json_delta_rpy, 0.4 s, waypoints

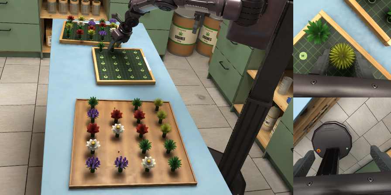R 304 -156 206, 0 0 -100, 0 -100 0, 110. L 679 65 56, 45 -5 -89, -23 -97 -6, 45. Base. Camera -6 1368 780, 27 -77 -57, -90 -42 14

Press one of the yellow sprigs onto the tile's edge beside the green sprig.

{"right": {"position": {"x": 6.0, "y": -0.5, "z": -1.8}, "rotation": {"roll": 0.0, "pitch": 0.4, "yaw": 0.0}}, "left": {"position": {"x": 1.1, "y": -0.4, "z": 2.8}, "rotation": {"roll": 0.2, "pitch": 1.4, "yaw": -0.2}, "grip": 0.32}, "base": {"forward": 0.1, "left": 0.0, "turn_left": 0.0}}
